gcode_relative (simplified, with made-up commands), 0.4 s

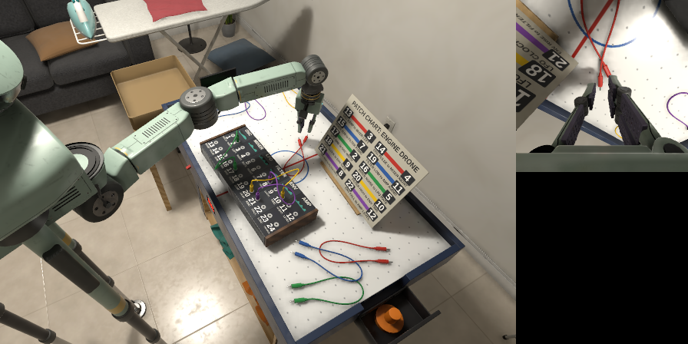R 919 -159 847, 6 2 -100, -33 94 0, 21. Base. Camera 151 -593 1660, 47 41 -78, 66 -75 0

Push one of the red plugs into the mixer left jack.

G91 G1 X4.4 Y-1.0 Z-17.0 A0.0 B0.0 C-0.1 S20.6
